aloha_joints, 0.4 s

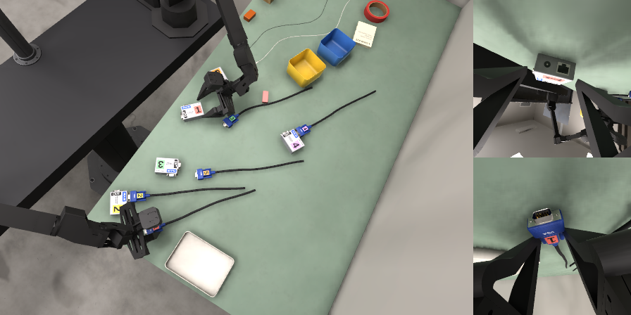R joints 29 36 89 33 31 -57, 523 -150 17, 25 46 -85, -87 49 0, 30. L joints 14 33 105 50 74 -139, 370 236 34, -44 -65 -61, 83 -56 0, 66. Camera 732 -132 992, -16 30 -94, 78 63 7
[0.248, 0.567, 1.837, 0.879, 1.293, -2.424, 1.00, 0.505, 0.637, 1.558, 0.568, 0.542, -0.987, 0.46]

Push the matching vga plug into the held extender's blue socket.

[0.258, 0.597, 1.847, 0.894, 1.262, -2.448, 0.99, 0.505, 0.637, 1.557, 0.568, 0.542, -0.987, 0.30]
